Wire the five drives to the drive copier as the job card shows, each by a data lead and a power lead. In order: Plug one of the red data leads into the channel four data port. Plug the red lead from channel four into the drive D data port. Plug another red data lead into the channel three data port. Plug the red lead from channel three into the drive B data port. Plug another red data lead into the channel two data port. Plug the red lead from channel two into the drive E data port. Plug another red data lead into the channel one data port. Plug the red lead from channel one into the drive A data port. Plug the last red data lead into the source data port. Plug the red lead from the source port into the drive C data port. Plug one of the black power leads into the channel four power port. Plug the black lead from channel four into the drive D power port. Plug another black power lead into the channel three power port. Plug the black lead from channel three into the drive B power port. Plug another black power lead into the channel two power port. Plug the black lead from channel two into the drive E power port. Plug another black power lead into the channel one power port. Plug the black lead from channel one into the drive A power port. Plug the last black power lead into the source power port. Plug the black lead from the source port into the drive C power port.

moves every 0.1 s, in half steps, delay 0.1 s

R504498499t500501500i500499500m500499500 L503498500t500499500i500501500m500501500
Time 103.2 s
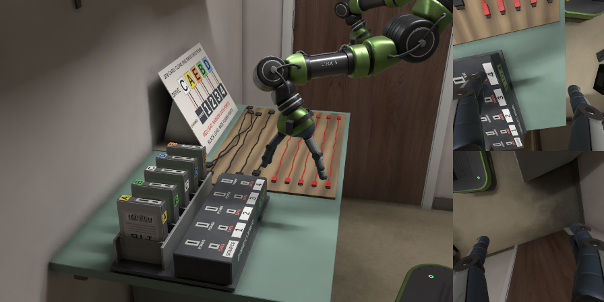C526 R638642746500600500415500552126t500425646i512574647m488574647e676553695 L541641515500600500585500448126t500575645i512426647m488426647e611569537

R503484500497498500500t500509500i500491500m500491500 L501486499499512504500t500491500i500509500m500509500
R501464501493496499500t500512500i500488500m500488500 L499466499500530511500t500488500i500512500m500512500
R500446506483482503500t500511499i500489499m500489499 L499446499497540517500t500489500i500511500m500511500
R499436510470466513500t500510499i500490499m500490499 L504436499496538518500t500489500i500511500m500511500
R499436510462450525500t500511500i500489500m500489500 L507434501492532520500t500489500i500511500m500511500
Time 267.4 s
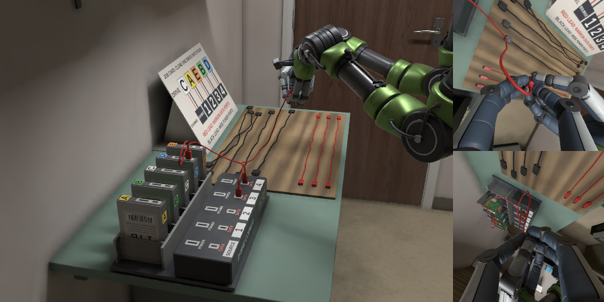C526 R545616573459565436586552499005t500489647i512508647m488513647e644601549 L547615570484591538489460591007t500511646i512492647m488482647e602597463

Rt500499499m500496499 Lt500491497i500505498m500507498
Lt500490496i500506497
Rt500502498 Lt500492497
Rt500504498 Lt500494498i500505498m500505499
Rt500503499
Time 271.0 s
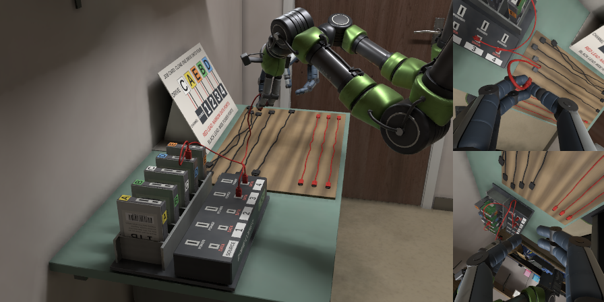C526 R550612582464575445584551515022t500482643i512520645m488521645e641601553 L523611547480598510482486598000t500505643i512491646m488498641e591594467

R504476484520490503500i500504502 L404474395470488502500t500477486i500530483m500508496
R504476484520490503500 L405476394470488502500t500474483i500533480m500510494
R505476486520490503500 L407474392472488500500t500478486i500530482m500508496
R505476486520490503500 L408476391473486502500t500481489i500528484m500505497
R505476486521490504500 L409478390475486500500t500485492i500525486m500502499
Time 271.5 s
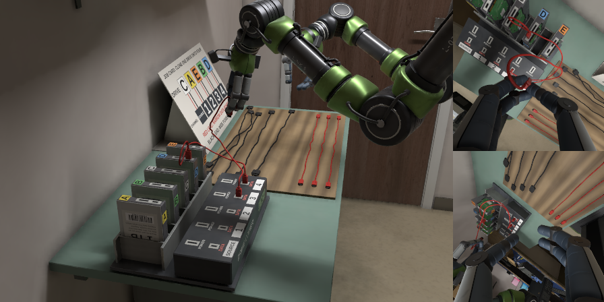C526 R550608580466582454582550529031t500475646i512523647m488523646e640601553 L503606526479597488475507597000t500505643i512491646m488500640e580590468

R505474486521490504500 L411482388475488500500t500489495i500522489m500499501
R507474484523488503500 L411486388477488500500i500522488
R507474484523488503500 L412490387480488497500t500488494
R507472484523488503500 L412494387484486496500m500501499
R508470483524488504500 L416496385494482486500t500490495i500521489m500500499
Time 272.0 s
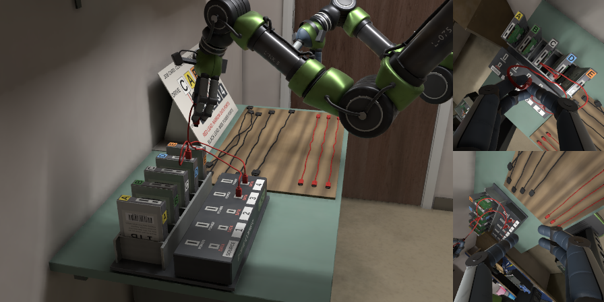C526 R551603577468588464578546542031t500475646i512524647m488524646e640601552 L484603503481594470466522591000t500506644i512491646m488498642e569584466

R508466483526488505500 L425506394504476479500
R508470483526490505500 L448540419510478479500
R507474484520492505500 L471580449510484484500
R507482490514494503500 L490602476t500488494i500522488m500502500
R507486493509496503500 L500602492
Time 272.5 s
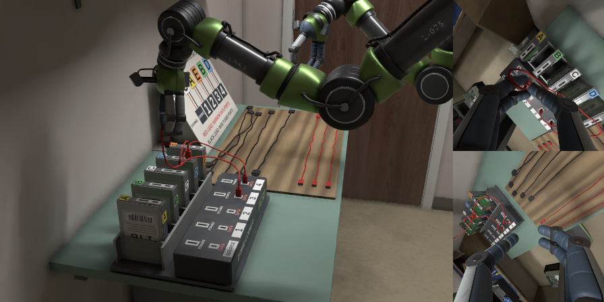C526 R552597575467592477573540555031t500475646i512524647m488524646e640601552 L470608485497595469457527586000t500506644i512491646m488497641e557578460

R506490497507496501500 L504588499t500484492i500525486m500505498
R503494497 L503570500t500480489i500528483m500507496
L503544500501500501500t500481489
L501522499t500487493i500524486m500501499
R503498497501500501500 Lt500491496i500522488m500498501
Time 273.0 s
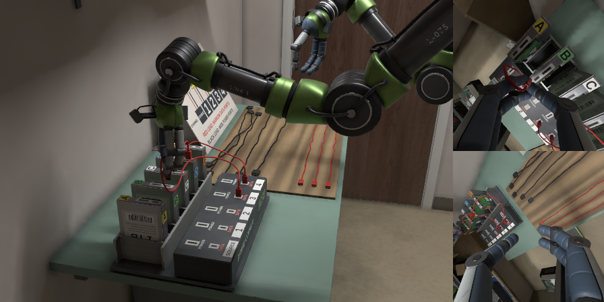C526 R553596574467592481571538559031t500475646i512524647m488524646e640601552 L470626484499595470456526586000t500505643i512491646m488499640e560581459

hold
hold
R503498500
hold
hold
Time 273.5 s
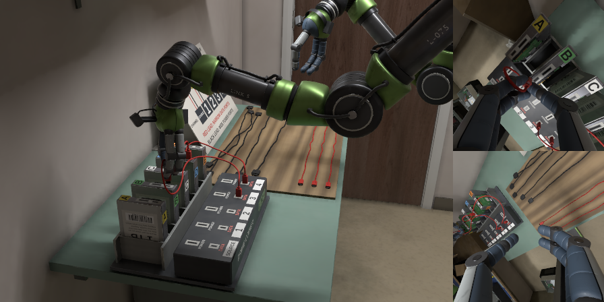C526 R553595574466592481571538559031t500475646i512524647m488524646e640601552 L470627484499596471456526586000t500506644i512491646m488497641e560581459

L501498501
R503498500
hold
L503498500
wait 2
L503502500507500498500
L501504501514500500500
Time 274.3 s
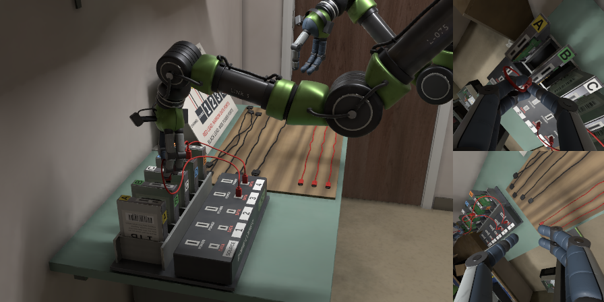C526 R553595574466592481571538559031t500475646i512524647m488524646e640601552 L470627484499596471456526586000t500506644i512491646m488497641e560581459

L500506503520502500500
L499506504521502501500
L499504504521502501500
L500504503521502501500
L500506503
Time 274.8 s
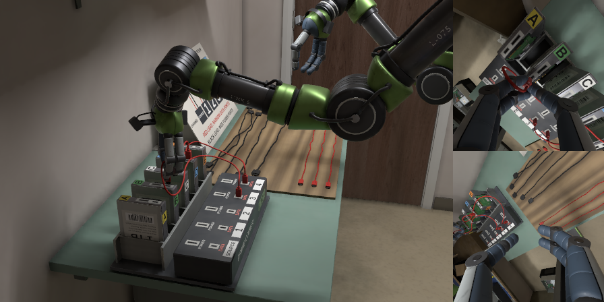C526 R553595574466592481571538559031t500475646i512524647m488524646e640601552 L470628485499598482457516589000t500506644i512491646m488497641e561582456

L501508501
L501508499
L501508499t500491496i500523487
hold
hold
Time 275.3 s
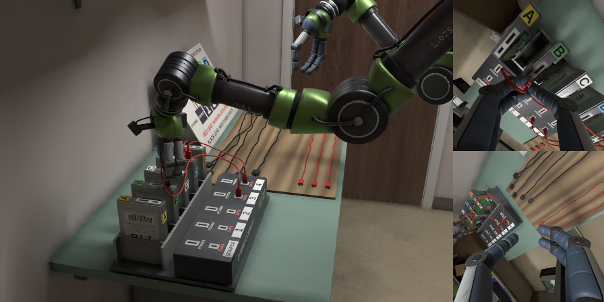C526 R553595574466592481571538559031t500475646i512524647m488524646e640601552 L469630486498599488458510590000t500506644i512491646m488497641e561582455

Lt500488495i500524486m500502499
Lt500484492i500526484m500505498
Lt500480489i500529482m500507496
Lt500477487i500531480m500509495
L504498499t500472482i500535476m500512493
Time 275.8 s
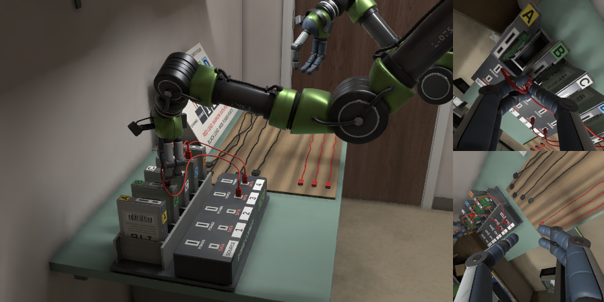C526 R553595574466592481571538559031t500475646i512524647m488524646e640601552 L469630486498599488458510590000t500506644i512492645m488499640e561582455

L504496499t500471481i500536474m500513492
L503494497507500498500t500473483i500536475m500511494
L501492496515500496500t500478488i500533479m500507497
L501494496518500496500t500483492i500529482m500503499
L501498496t500489496i500525486m500499501
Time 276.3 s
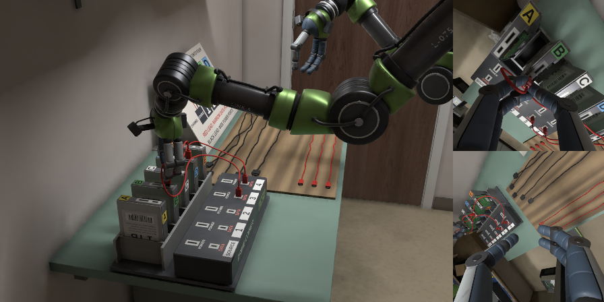C526 R553595574466592481571538559031t500475646i512524647m488524646e640601552 L469629485500600493458506590000t500506644i512492645m488501640e561582453

L501502499t500490496i500524487m500497501
L501504499i500523487
L503504500
hold
Lt500484492i500525485m500503498
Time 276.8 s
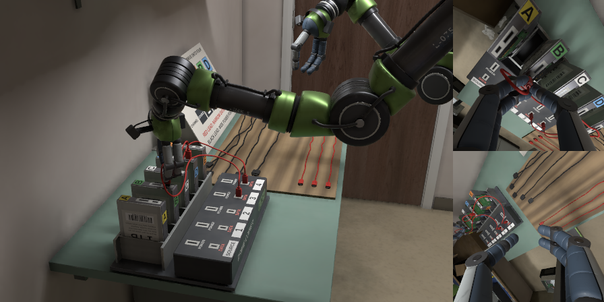C526 R553595574466592481571538559031t500475646i512524647m488524646e640601552 L469629485501600497458503591000t500507645i512492645m488499641e561582453

Lt500480490i500528483m500506497
Lt500477487i500531481m500508496
L501502499t500474484i500533478m500510495
Lt500471481i500536475m500512493
Lt500470479i500537473m500513492
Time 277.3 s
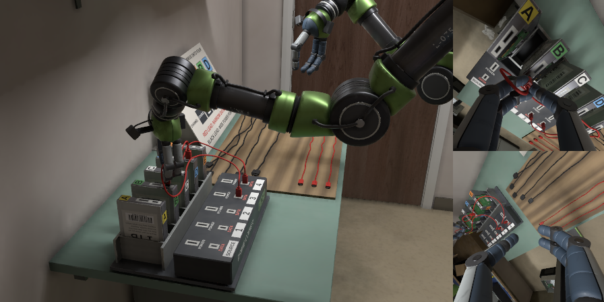C526 R553595574466592481571538559031t500475646i512524647m488524646e640601552 L469630485500600497458503591000t500506645i512492645m488501640e561582453

Lt500470480i500537474
L504504499m500511493
L504506499
L504510499
L501512499
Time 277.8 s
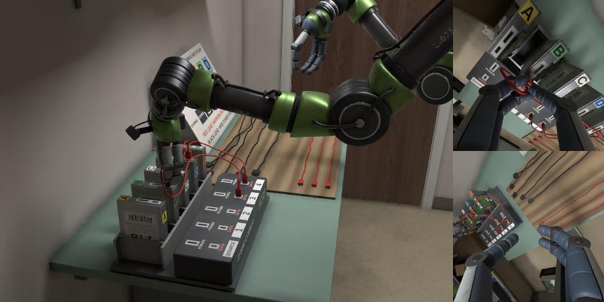C526 R553595574466592481571538559031t500475646i512524647m488524646e640601552 L469630485500600497458503591000t500505644i512492645m488502640e561582453

L501516499
L504518499
R500500500 L504520499
L504522499
L504524499t500472482i500537473
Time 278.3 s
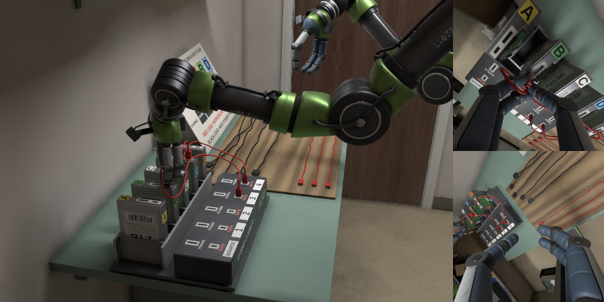C526 R553595574466592481571538559031t500475646i512524647m488524646e640601552 L469631485500600497458503591000t500505644i512492645m488502640e561582453

hold
hold
hold
hold
L503518497
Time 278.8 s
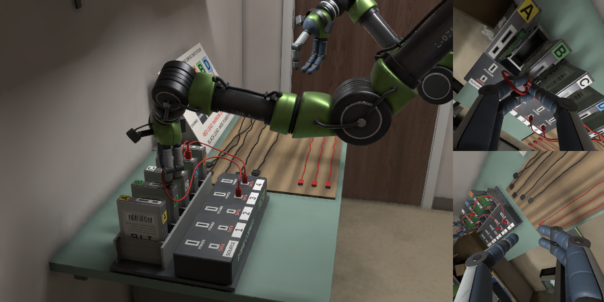C526 R553595574466592481571538559031t500475646i512524647m488524646e640601552 L469632485500600497458503591000t500505644i512492645m488502640e561582453

hold
R497500497 Lt500467474i500532483m500511493
hold
hold
hold
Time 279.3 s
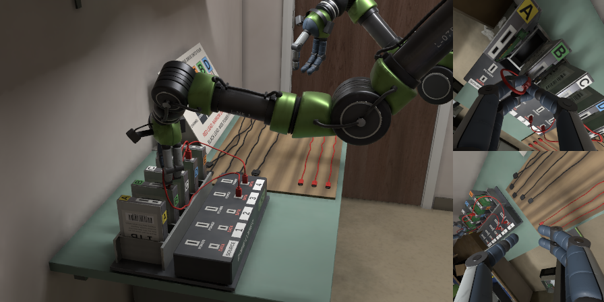C526 R553596574466592481571538559031t500475646i512524647m488524646e640601552 L469632486500600497458503591000t500503642i512490646m488502639e561582453

hold
Lt500470477i500534480
hold
L506512497
L506506497
L506500497
L506494497
L506492497
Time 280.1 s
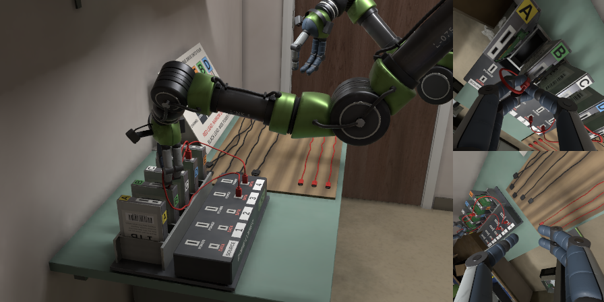C526 R552596574466592481571538559031t500475646i512524647m488524646e640601552 L469632486500600497458503591000t500502641i512489647m488502639e561582453

hold
hold
hold
hold
hold
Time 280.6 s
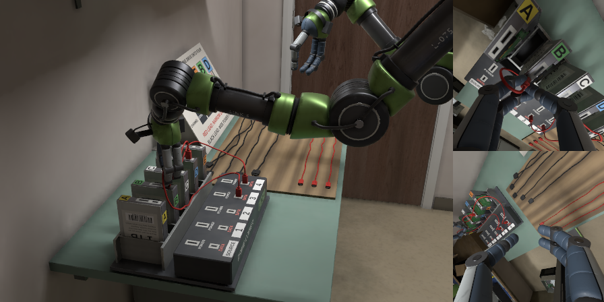C526 R552596574466592481571538559031t500475646i512524647m488524646e640601552 L469632485501600497458503591000t500503642i512489647m488502639e561583453

R507498498
hold
R507498498
hold
hold
L504496499
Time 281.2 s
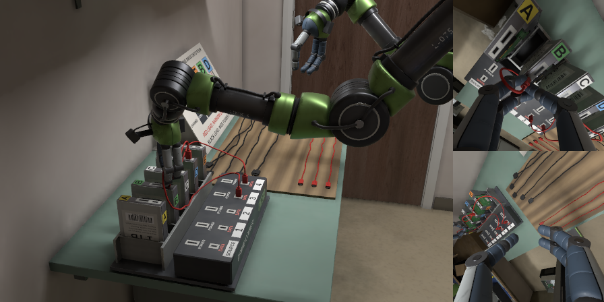C526 R553595574466592481571538559031t500475646i512524647m488524646e640601552 L469632485501600497458503591000t500503642i512489647m488502639e561583453

L504498499t500476483i500528484m500506496
Lt500495496i500510494m500492503
Lt500516503i500492499m500479507
Lt500521504i500488500m500476507
Lt500522504i500486501
Lt500511502i500491501m500491502
Lt500503500i500497500
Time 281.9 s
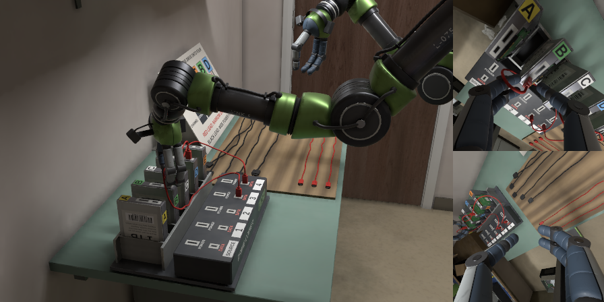C526 R553595574466592481571538559031t500475646i512524647m488524646e640601552 L469632485501600497458503591029t500524646i512478647m488479646e561583453

Lt500499500
Li500501500
Lt500499500
hold
Lt500508500i500492500m500491500
Lt500510500i500490500m500490500
hold
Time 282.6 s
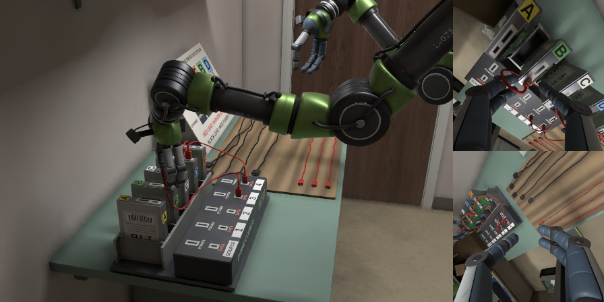C526 R553595574466592481571538559031t500475646i512524647m488524646e640601552 L469632485501600497458503591038t500528646i512473647m488473647e561582453

hold
hold
Lm500499500
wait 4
L503492500
L503480500
L503468500
L501462499
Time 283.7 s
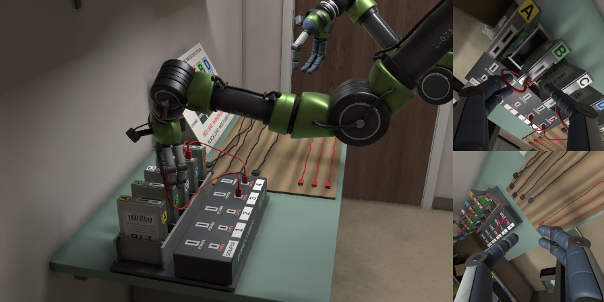C526 R553595574466592481571538559031t500475646i512524647m488524646e640601552 L469630485500600497458503591050t500534646i512467647m488467647e561582453

R501498493 L503446497
R498500484500500497500 L501418499
R494500472499498496500 L503390500
R490500465499498496500 L504370499503498500500
R485500446497498494500 L520376497508494500500
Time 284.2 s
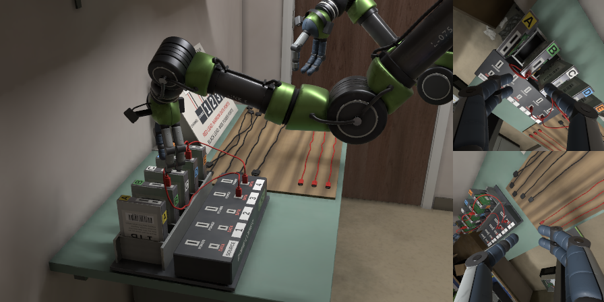C526 R552596572467593481571537560031t500475646i512524647m488524646e640601551 L469618485500600497458503591050t500534646i512467647m488467647e559581453

R476500418497498492500 L547398492518484501500
R469500394497498492500 L580432486520478500500
R466500377498500493500 L611466480513474498500
R466498375499500496500 L630492476503474497500
R467498376 L640508471494474497500
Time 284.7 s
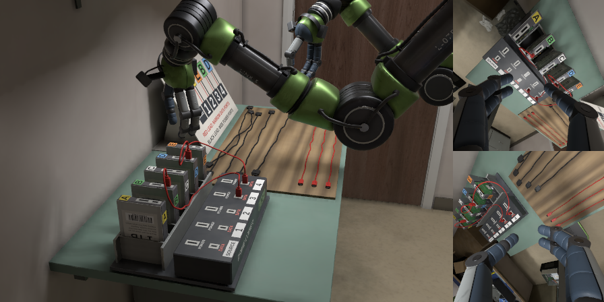C526 R546596553473594480573534560031t500475646i512524647m488524646e639601550 L482599483499600506447494585050t500534646i512467647m488467647e568588450

R470498382 L642514471489474497500
R472498386500500503500 L642516471487474496500
R473498387500500506500 L641516470487474496500
R474498389500502508500 L641514467487474496500
R477498394502502510500 L634512468489474497500
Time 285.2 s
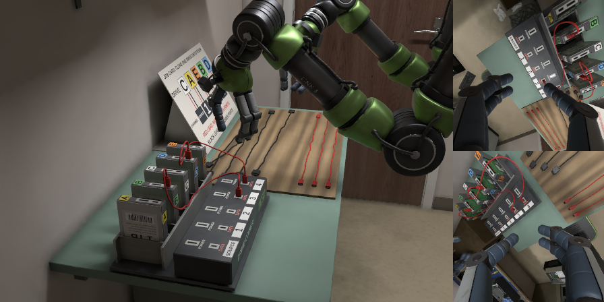C526 R540596532473594480573533560031t500475646i512524647m488524646e637601548 L507601478500600501434499575050t500534646i512467647m488467647e587596448

R482496404503502511500 L621510470491478497500
R488496427502500510500 L593508476493482499500
L556504485
hold
hold
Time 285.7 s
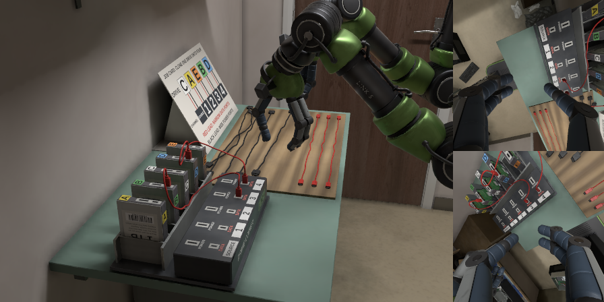C526 R536595514467593482571537560031t500475646i512524647m488524646e636600546 L529603472501600495424504564050t500534646i512467647m488467647e606600444

R500500500
hold
hold
R504498499 B500494500
B500485500
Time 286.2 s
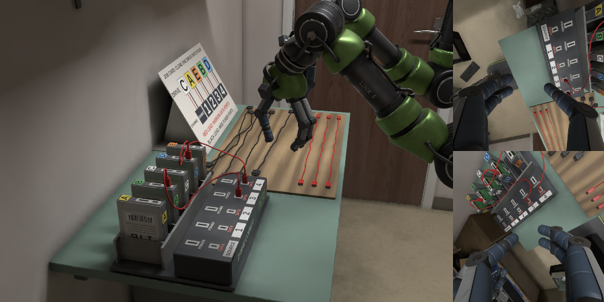C526 R536596514467593481571537560031t500475646i512524647m488524646e636600546 L529603472501600494423505564050t500534646i512467647m488467647e607601444

L504498504 B500474500
B500463499
B500453499
B500446500
B500441500
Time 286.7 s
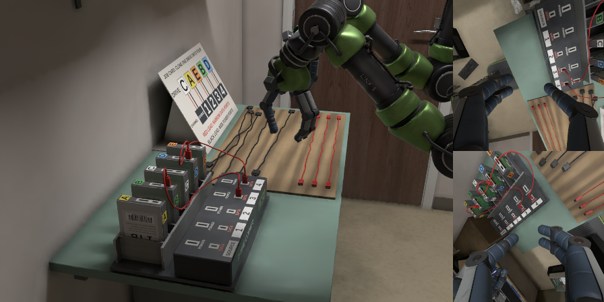C526 R540596528467593481571537560031t500475646i512524647m488524646e641601561 L534604487501600495423505564050t500534646i512467647m488467647e611601459

B500437499
B500434499
B499434500
B499436500
B500440499
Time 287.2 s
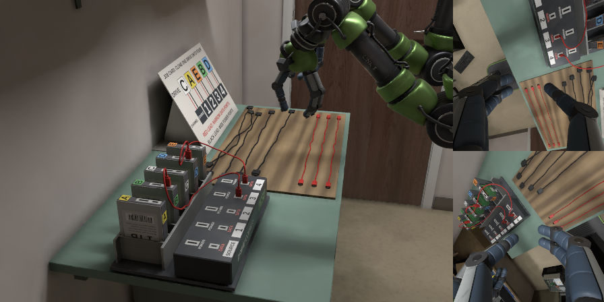C526 R549596561467593481571537560031t500475646i512524647m488524646e650600593 L543603519501600494424505564050t500534646i512467647m488467647e620601491

B500445499
B500452500
B500461500
L500500492501500499500 B500471500
B500482500
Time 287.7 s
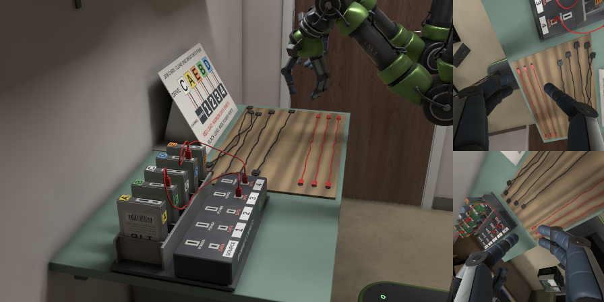C526 R557596589467592481571538559031t500475646i512524647m488524646e658600620 L551603547501600494424505564050t500534646i512467647m488467647e628601518

B500492500
hold
hold
hold
hold
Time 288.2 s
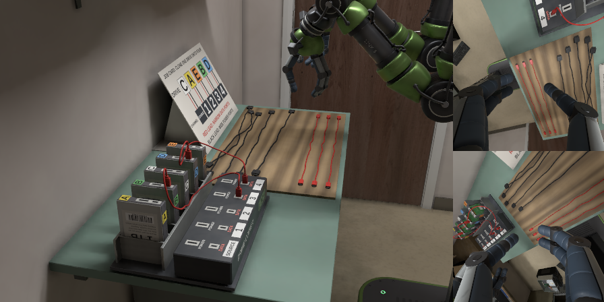C526 R558595592467593481571537559031t500475646i512524647m488524646e659600624 L552603551502600495424505564050t500534646i512467647m488467647e629601522

hold
L509532525506500511500t500495500i500504500m500504500
L515566545513502521500i500505500m500505500
L522596561516504524500t500494500i500505500m500505500
L525604563516506521500t500494500i500505500m500505500
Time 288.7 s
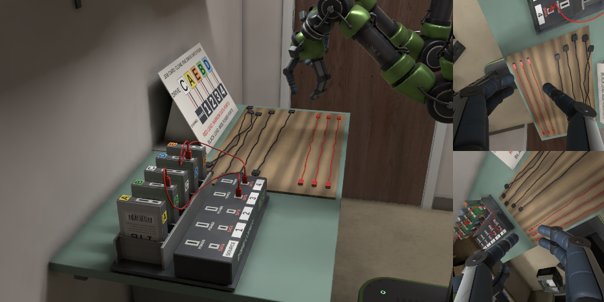C526 R558596593467593481571537559031t500475646i512524647m488524646e659600624 L552608554498600497424500565044t500531646i512470647m488470647e634601521

L525610563514508514500t500498500i500501500m500501500
L522614563511508506500t500489497i500508498m500509498
L519618561507510496500t500498500i500503500m500503500
L516620555503510489500t500491498i500506499m500507499
L513622544498508484500t500504501i500499501m500499501
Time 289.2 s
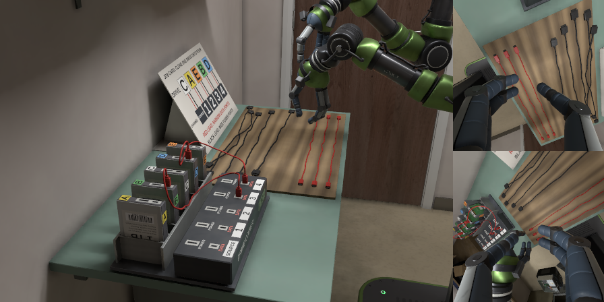C526 R559595593467593481571537559031t500475646i512524647m488524646e659600624 L556630567490599506427489568028t500522645i512477646m488478646e649600514

L507624524494506483500
L500616489490500485500t500505501
L491602455487494490500m500498500
L482574427484488496500
L482550418486486500500
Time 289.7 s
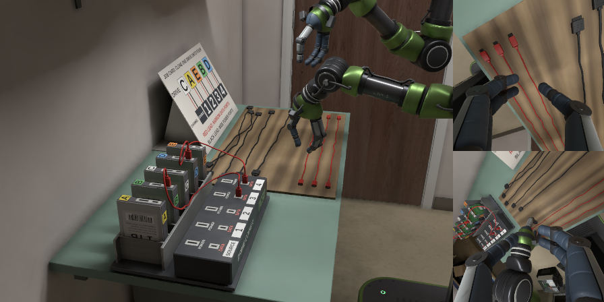C526 R558595593467593481571537559031t500475646i512524647m488524646e659600624 L557654570501600501429500570031t500525645i512476647m488477647e645601516

L486526437487488502500
L492510465
hold
hold
L501498499500500500500
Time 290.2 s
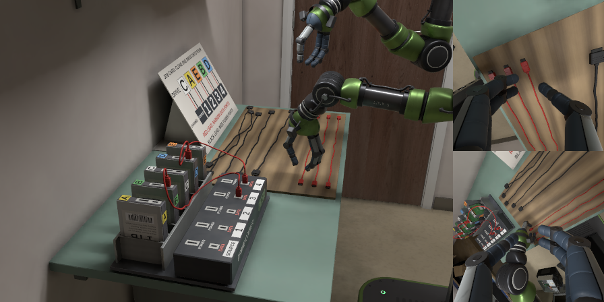C526 R559595593467593481571537559031t500475646i512524647m488524646e659600624 L554661558501600494424505565032t500525645i512476647m488476647e646601516

hold
hold
hold
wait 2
R500498500
hold
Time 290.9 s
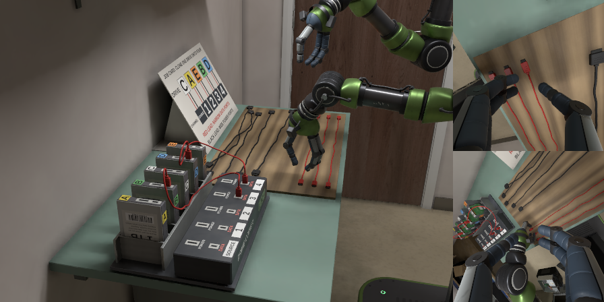C526 R558595593467593481571537559031t500475646i512524647m488524646e659600624 L554660558501600494424505565032t500525645i512476647m488476647e646601516

hold
hold
hold
Lt500493500i500516500m500508500
hold
Lt500494500
